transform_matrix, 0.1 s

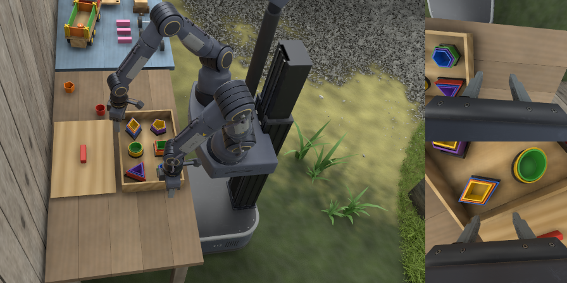R 460 -74 87, 0 0 -100, 33 94 0, 62. L 300 281 132, 0 0 -100, 0 100 0, 50. Base. Camera 482 1043 1439, -23 -58 -79, -97 19 14
right matrix: -0.944 0.331 -0.002 0.460 0.331 0.944 0.004 -0.074 0.003 0.003 -1.000 0.087; gripper: 0.062
left matrix: -1.000 0.005 0.000 0.300 0.005 1.000 -0.001 0.281 0.000 -0.001 -1.000 0.132; gripper: 0.050
base: 0.000 0.000 0.000

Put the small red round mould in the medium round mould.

right matrix: -0.947 0.322 0.002 0.488 0.322 0.947 0.001 -0.123 -0.002 0.001 -1.000 0.088
left matrix: -1.000 0.005 0.000 0.300 0.005 1.000 0.000 0.281 0.000 0.000 -1.000 0.132
